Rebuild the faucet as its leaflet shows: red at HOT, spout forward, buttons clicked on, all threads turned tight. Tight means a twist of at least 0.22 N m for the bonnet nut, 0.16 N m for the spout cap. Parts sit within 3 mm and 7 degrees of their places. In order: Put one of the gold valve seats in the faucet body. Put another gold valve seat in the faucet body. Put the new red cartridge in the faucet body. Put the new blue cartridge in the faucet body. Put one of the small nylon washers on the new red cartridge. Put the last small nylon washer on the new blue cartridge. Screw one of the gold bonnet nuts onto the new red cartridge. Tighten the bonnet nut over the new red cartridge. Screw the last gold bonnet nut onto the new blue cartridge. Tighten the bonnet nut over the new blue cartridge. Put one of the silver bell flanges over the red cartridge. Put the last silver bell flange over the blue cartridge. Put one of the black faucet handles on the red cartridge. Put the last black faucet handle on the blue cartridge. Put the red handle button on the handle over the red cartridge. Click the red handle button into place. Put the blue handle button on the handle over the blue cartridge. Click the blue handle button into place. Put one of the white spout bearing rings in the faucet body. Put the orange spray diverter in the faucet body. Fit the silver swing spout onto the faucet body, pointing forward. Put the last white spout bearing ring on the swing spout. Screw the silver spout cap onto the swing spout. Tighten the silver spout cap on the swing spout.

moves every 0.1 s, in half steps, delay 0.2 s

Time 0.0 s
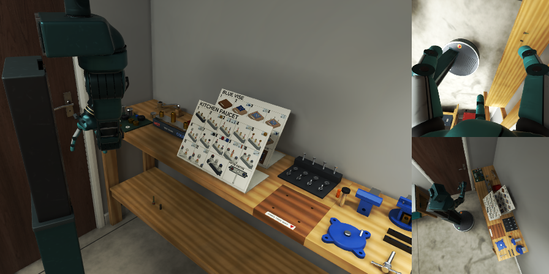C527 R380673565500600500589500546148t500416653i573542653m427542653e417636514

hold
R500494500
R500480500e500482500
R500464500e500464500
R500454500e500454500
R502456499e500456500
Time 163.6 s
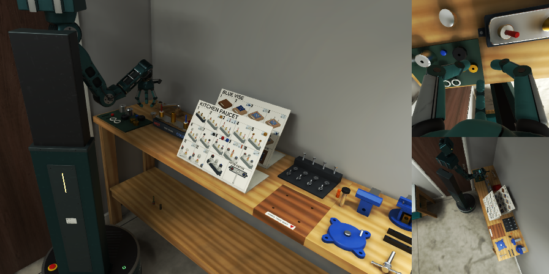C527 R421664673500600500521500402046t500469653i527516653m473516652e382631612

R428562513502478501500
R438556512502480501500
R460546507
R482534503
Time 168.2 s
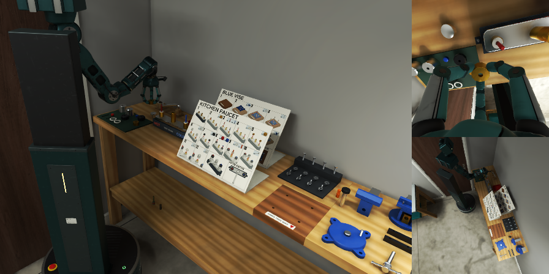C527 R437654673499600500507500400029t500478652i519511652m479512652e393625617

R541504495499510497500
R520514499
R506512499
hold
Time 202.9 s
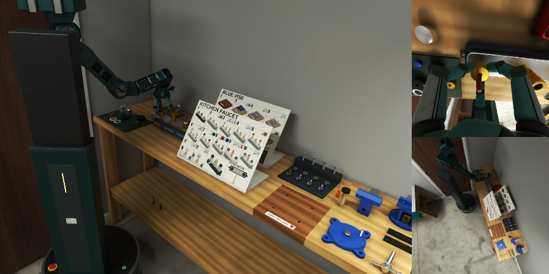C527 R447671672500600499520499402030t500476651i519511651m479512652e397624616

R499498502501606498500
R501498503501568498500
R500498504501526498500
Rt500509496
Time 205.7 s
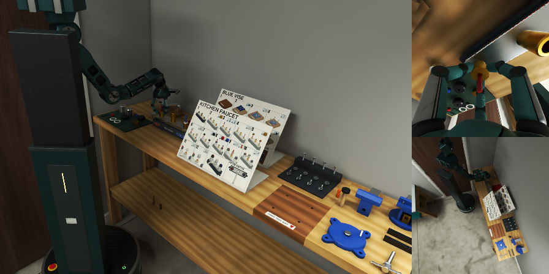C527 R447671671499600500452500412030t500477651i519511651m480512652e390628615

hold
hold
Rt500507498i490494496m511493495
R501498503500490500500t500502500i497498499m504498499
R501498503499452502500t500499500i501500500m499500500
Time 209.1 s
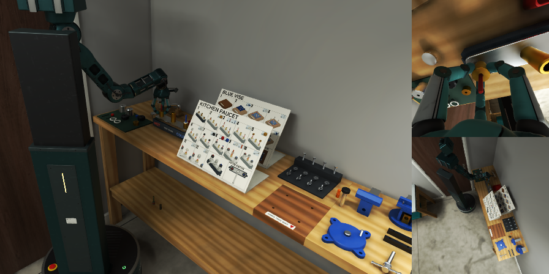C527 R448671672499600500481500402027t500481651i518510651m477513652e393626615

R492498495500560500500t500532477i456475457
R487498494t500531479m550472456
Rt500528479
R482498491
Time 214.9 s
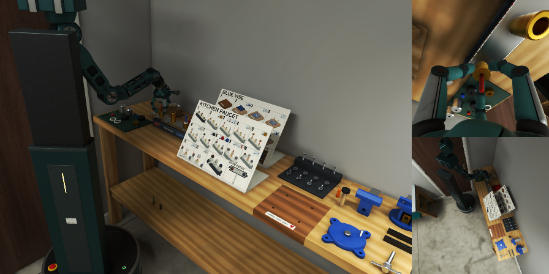C527 R447671672500600501442501418040t500477650i525514652m472516653e389628615

Rt500498501m501499500
hold
hold
hold
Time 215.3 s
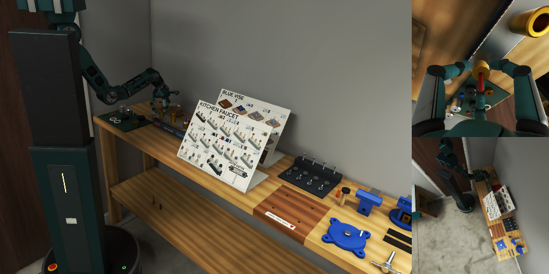C527 R447671672500600500442500418045t500470652i526515652m473515653e389628615

R500486500
R500470500
R500448500
R498432499t500499500i501500500m499500500
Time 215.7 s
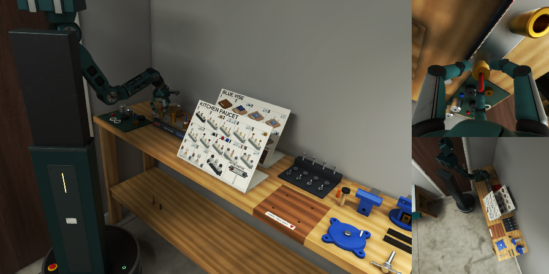C527 R447669672500600500443500418044t500470652i526515652m474515653e389628615

R494430498500498500500
R487444499499494502500
R473466497499482502500
R460486496500472500500
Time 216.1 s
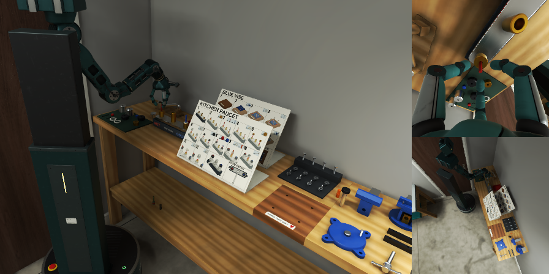C527 R446656672500600501443501418045t500469652i527515652m473515653e391626618

R449500494500466500500
R447508494499464502500
R447520494499464502500
R448532495500466500500
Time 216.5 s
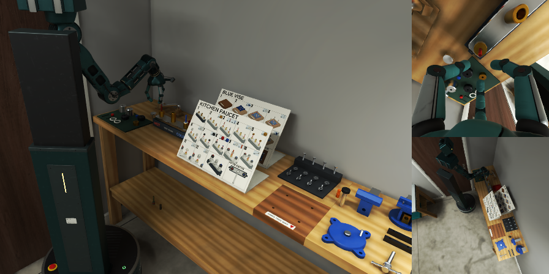C527 R438653671500600501461501408046t500469652i527516652m473516653e388629615

R449540494500466500500
R450546496499464502500
R451550495499464502500
R449552494500466500500
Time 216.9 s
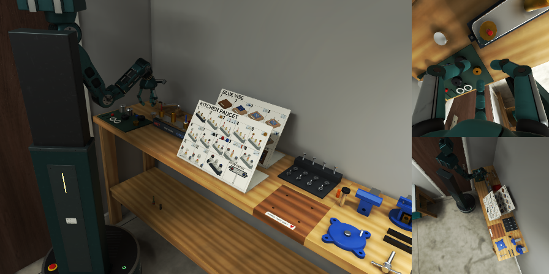C527 R427660670500600500486500401046t500469652i527516652m473516653e381632611

R452552493502466501500
R452550493502466501500
R458548492500468500500
R466544495500472500500
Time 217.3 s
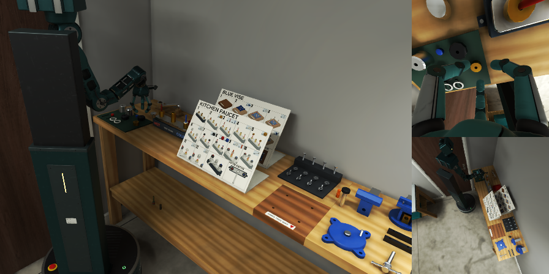C527 R416671668500600500512500401046t500469652i527516652m473516653e374635605

R478538498500484500500
R488530500500494500500
R497522498
R500514500
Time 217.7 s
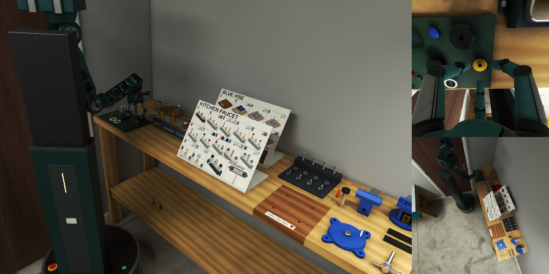C527 R410680667500600500528500404046t500469652i527516652m473516653e371636603

R500508500
hold
hold
hold
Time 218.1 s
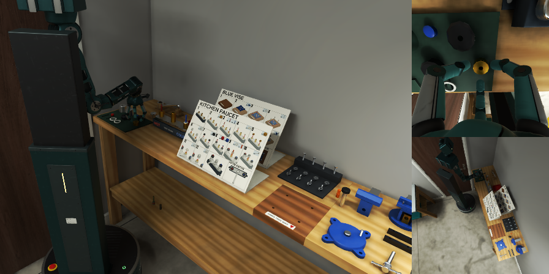C527 R410682667500600500528500404046t500469652i527516652m473516653e371636602

R500508500
R502516501500498500500
R502520501500496500500
R502520501500496500500
R502518501
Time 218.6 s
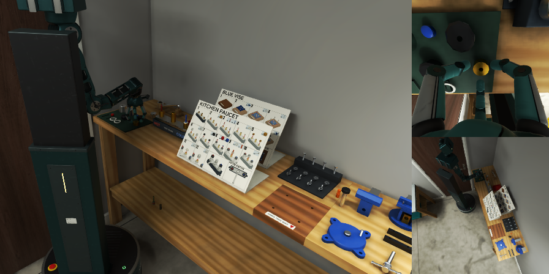C527 R410685668500600500529500404046t500469652i527516652m473516653e371636602

R502512501
R500506500
hold
hold
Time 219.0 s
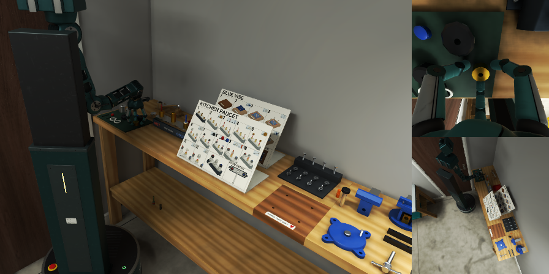C527 R410688668500600500530500405046t500469652i527516652m473516653e371636603

Rt500503500i498499500m503498500
Rt500505500i496498500m505497500
Rt500505500
Rt500505500i496498500m505497500
Rt500505500i496498500m505497499
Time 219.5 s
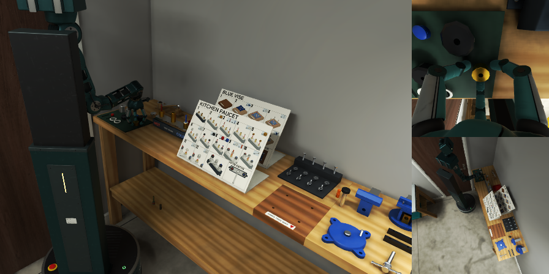C527 R410688668500600500530500405040t500472652i525514652m476514653e371636602

Rt500505500i496498500m505497499
Rt500501500i499499500m503499499
Rt500508496i489494495m512493494
Rt500516492i479488488m522487488
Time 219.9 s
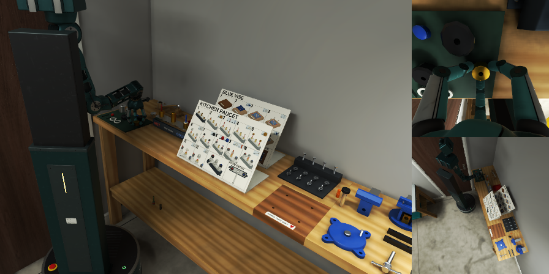C527 R410688668500600500530500405033t500476653i522513653m479512653e371636602

Rt500522489i473484484m528484483
Rt500520490
Rm526485484
hold
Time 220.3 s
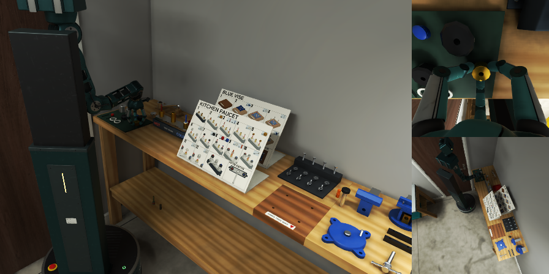C527 R410688668500600500530500405029t500478652i521512652m481511652e371636602

hold
R500486500
R503470499
R508454498
R517442496
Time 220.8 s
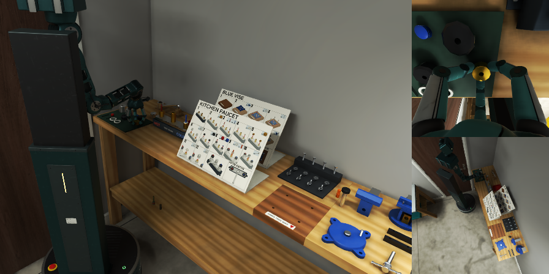C527 R410685668500600500530500405029t500478651i521512652m481511652e371636603

R532436494500508500500
R550432492500518500500
R568430487499524502500
R577428483499524502500
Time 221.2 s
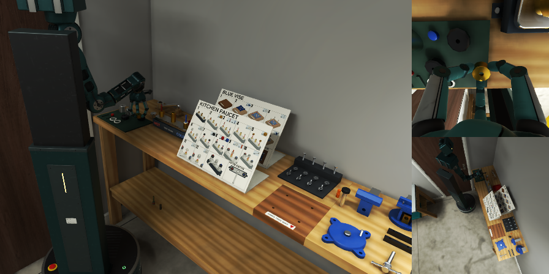C527 R417672666500600500525500403029t500478651i521512652m481511652e376635605

R584434480500524500500
R587440475500526500500
R588448466500526500500
R587454456498528499500i473485484m526486485
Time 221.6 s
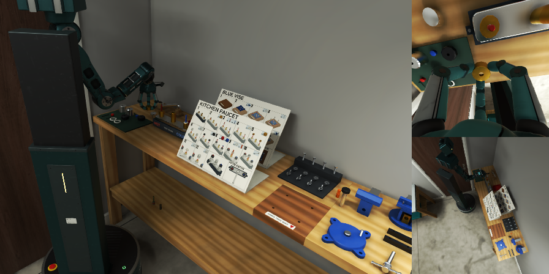C527 R434658662499600500506500400029t500478651i521512652m481511652e388630610

R586462448498528499500m526486485
R587468442500528500500m526486485
R591470447500528500500m526486485
R594472453499526497500m526487485
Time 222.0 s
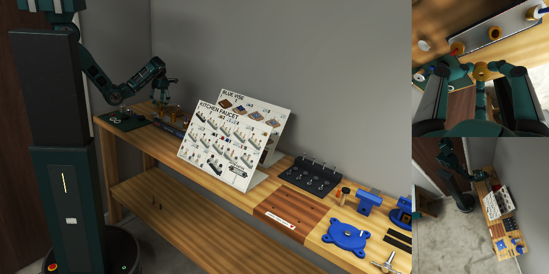C527 R453650652499600500486500401029t500478651i521512652m480511652e399625609

R596472457499522497500m526487485
R597476460498520499500m526487485
R586486465500520500500m526487485
R570500472501518498500m526487485
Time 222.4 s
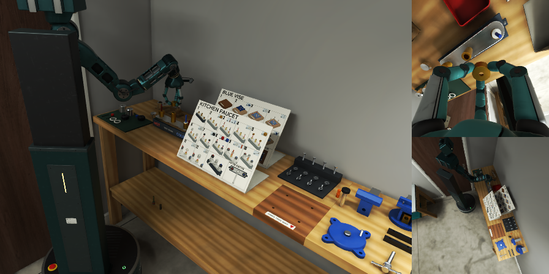C527 R473644642499600500469500405029t500478651i521512652m480511652e412617607

R546526480499510497500m527487485
R525546490499504497500m527487485
R508550498m527487485
R502538501m527487485
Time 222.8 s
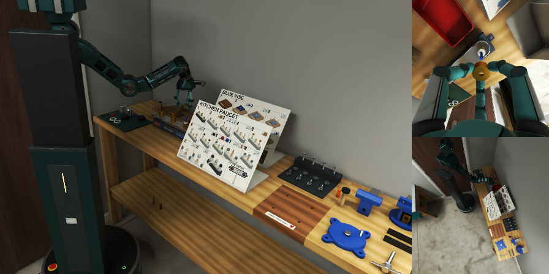C527 R484649638499600500461500408029t500478651i521512652m480511652e417613605

R499520502m527487485
R498508499m527487485
Rm527487485
Rm527487485
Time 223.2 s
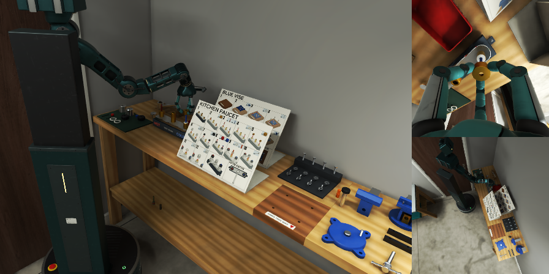C527 R484654638500600500461500408029t500478651i521512652m480511652e416614604

Rm527487485
Ri473485483m527488484
R499498502i473485483m527488484
Ri473485483m527488484
Rm527488485
Ri473485484m527488485
Ri473485484m527488485
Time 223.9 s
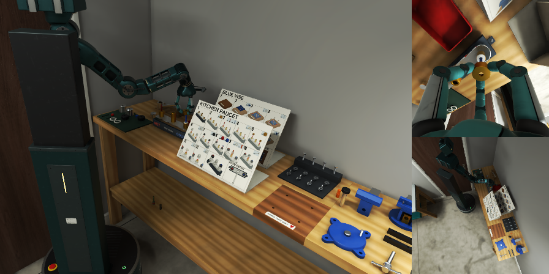C527 R484654638500600500461500408029t500478651i521512652m480511652e416614604

Ri473485484m527488485
R500506500m527488485
R500516500m527488484
R498524499m527488484
R499524502m527488484
R499524502i473485484m527488485
R500520500i473485484m527488485
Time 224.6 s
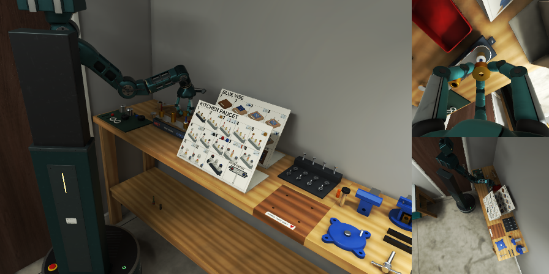C527 R484658638500600500461500408029t500478651i521512652m480511652e415615604

R498522499i473485483m527488484
R500530500i473485483m527488484
R500534500i473485483m527488484
R500526500i473485484m527489485
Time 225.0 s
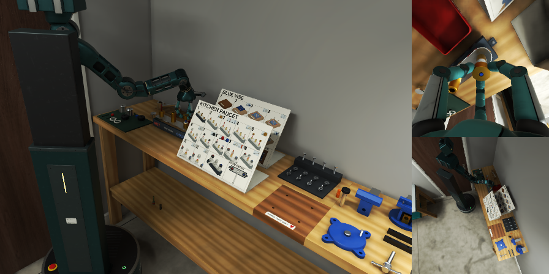C527 R484663638500600500461500408029t500478651i521512652m480511652e414615604

R500518500i473485484m527489485
R500514500i473485483m527489484
R498512499i473486484m528489485
Ri473486483m528489484
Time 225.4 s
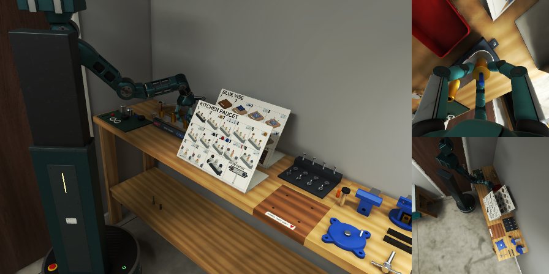C527 R484668638500600500461500408029t500478651i521512652m480511652e414616604

Ri473486484m527489485
Ri473486484m528489485
Ri473486484m528489485
R500500500500516500500t500516493i475487486m525491487
R500500500500546500500t501514494i477488488m523492489
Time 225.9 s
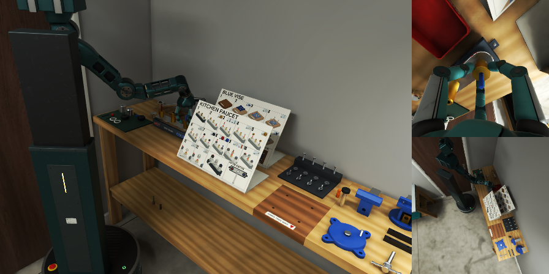C527 R484669638500600500461500408029t500478651i521512652m480511652e414616604

R499500502500568500500t501513494i479489489m522493490
R499500502500574500500i480490490m521494491
R499500502500558500500t500507498i489495496m511497496
R499500502500530500500t500501500i499500500m501500500
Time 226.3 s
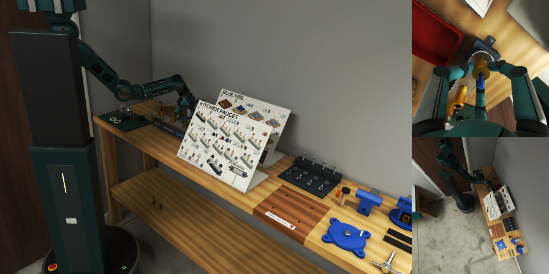C527 R484669638500600500427500432030t500478652i521512652m480511652e409619605

Rt500499500i501500500m499500500
Rt500499500m499501500
Rt500498499i501500499m498501499
Ri501501499
Rt500498500m498501500
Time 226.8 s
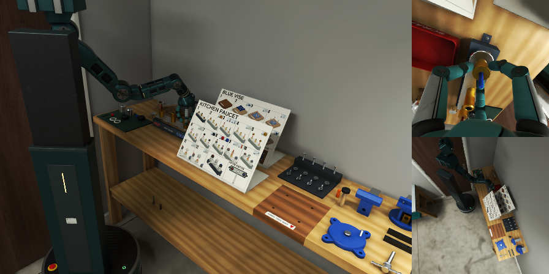C527 R484669638500600500419500442035t500475652i524514652m479512652e408620606

Rt500499500
R500500500500476500500
R498500499500432500500
R501500498500398500500
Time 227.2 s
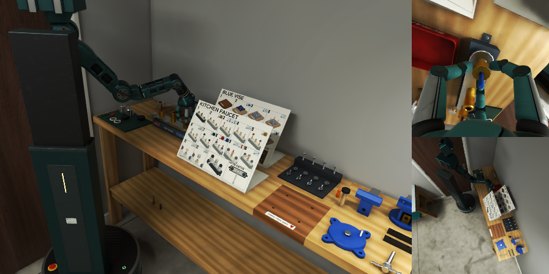C527 R484670638500600500422500437038t500474652i525514652m477513652e409620606

R503500499500386500500t500499500m499501500
R503498499500384500500i499500501
R503498499502386501500t500499501
R502498501502412501500t500502501i497498501m503499500
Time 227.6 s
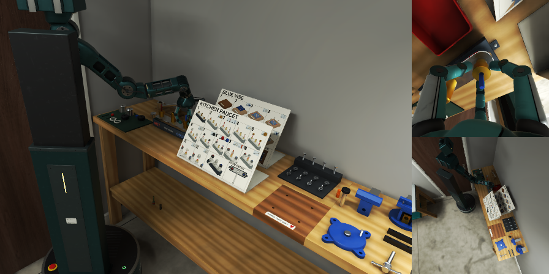C527 R484670638500600499489499401039t500473652i525514652m476514652e418612604

R503498499503458499500t500500501i499500500m501499500
R501498498500512500500t500504499i494497498m507496498
R499498497500562500500t500509496i489494495m513493495
R498500499500594500500t500513494i484491492m518490491
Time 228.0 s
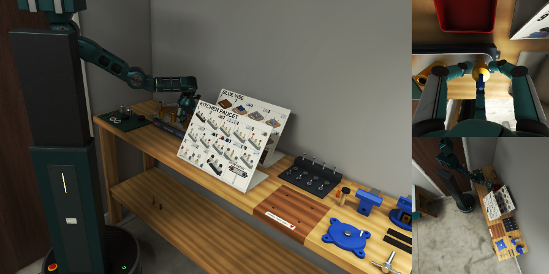C527 R485669638500600500523500403036t500474653i523513652m477513653e425603605

R499500502500608500500t500508497i491495496m512493495
R499500502498612499500t500508497i490494496m512493494
R499498502499614497500t500510496i489494495m514492493
R501498503501596498500t500506498i493496497m509495496
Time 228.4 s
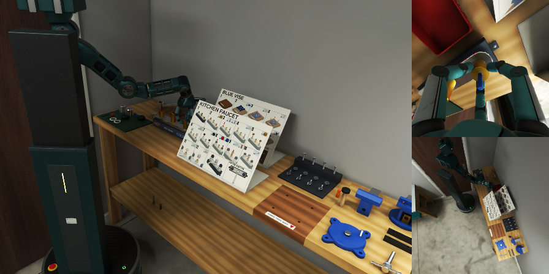C527 R485669637499600500452499412031t500476652i520512651m479512652e413616604

R501498503501552498500t500501500i499499500m501499500
R501498503500498500500t500499500i501500500m499500500
R501500503500442500500t500498500i501501500m499501500
R500502500500404500500i500500499
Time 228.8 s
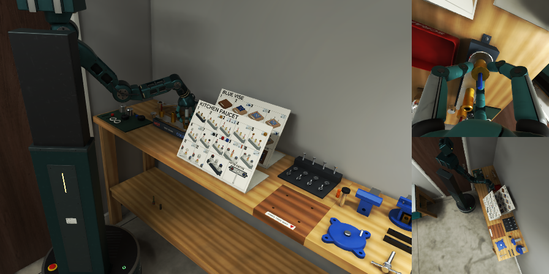C527 R485669637500600501422500438033t500475652i522512652m479512652e409620605

R501500498500388500500
R503500499500386500500
R502500501500388500500
R499498502500404500500t500502500i499500501m501499500
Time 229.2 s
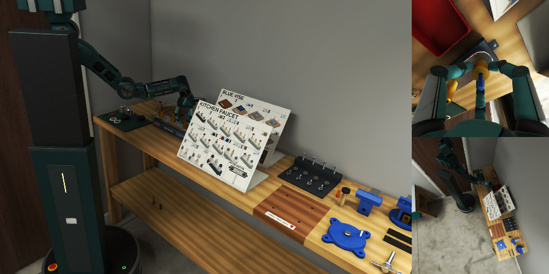C527 R485669637500600500485500401035t500474652i522513651m478513652e418612604

R500498500502446501500t500501500i499500500m503498499
R500498500502496501500t500505498i494496498m509495497
R501500498500550500500t500509497i488493495m514492494
R500500500498588499500
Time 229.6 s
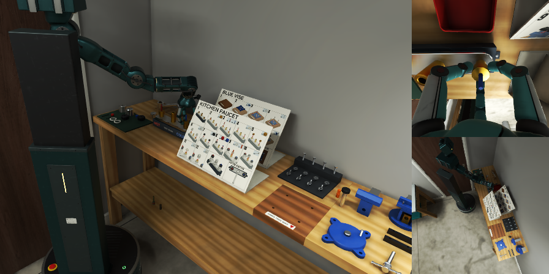C527 R485669638499600500526500403033t500476651i521512651m478513652e426602605

R499500502498606499500t500506498i493496497m510494495
R499500502501610498500i493496497m511494495
R499500502501612498500t500507497i491495496m513493494
R499498502501606498500t500506498i492495497m510494496
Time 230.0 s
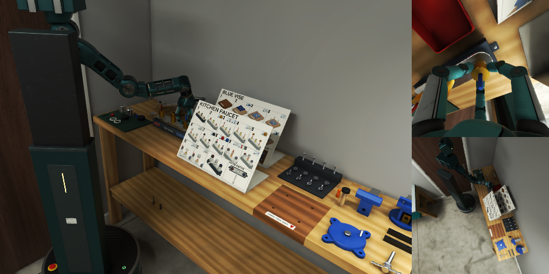C527 R485669637499600500457500409030t500477651i520512651m479512652e414616604

R499498502500566500500t500502499i497498499m503498499
R501498503500516500500t500499500i501500500m499500500
R499500502498458499500t500498500m499501500
R500500500498412499500i501500500m499501500
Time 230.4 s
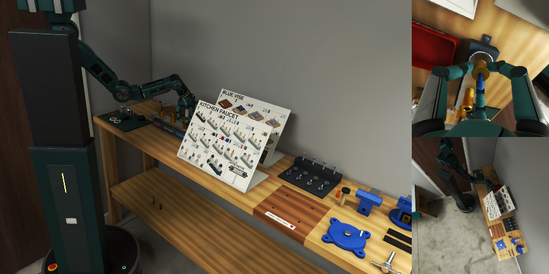C527 R485669637500600501420500439032t500476651i521512651m478512652e409620606

R500502500499390502500
R502500501502386501500
R503500499502388501500
R501498498500396500500t500500501i502501501m501499500
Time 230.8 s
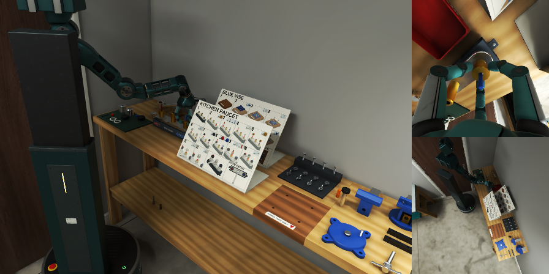C527 R485670638500600500480500402035t500475651i522513652m477513652e417613604

R499498502500434500500i498499500m504498499
R499498502502480501500t500506498i492495497m510494496
R500500500500534500500t500511495i485491493m516491492
R501500498500578500500t500511495i485491493m517490492
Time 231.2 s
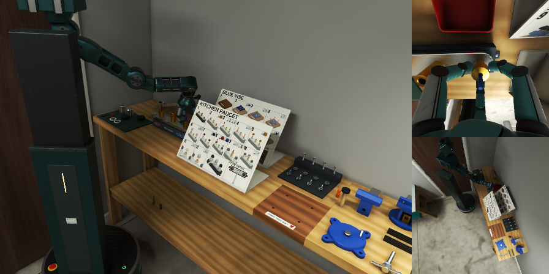C527 R485669638499600500528500404033t500476652i521512652m478513652e426602605

R500500500500602500500t500507498i490494496m513493495
R500500500499610497500t500505498i492495496m511494495
R499500502499612497500t500507498i490494496m513492494
R499500502500612500500t500507497
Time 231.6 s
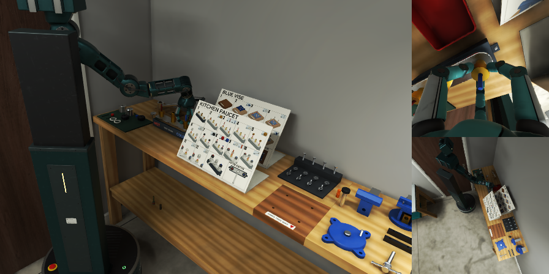C527 R485670637499600500463499407030t500477651i520511651m479512652e415615604

R499498502500580500500t500503499i495497498m506497498
Rt500499500i500500499m499500500
R499500502500474500500i501500500m499501500
R499500502500422500500t500498500i501501500m498501500
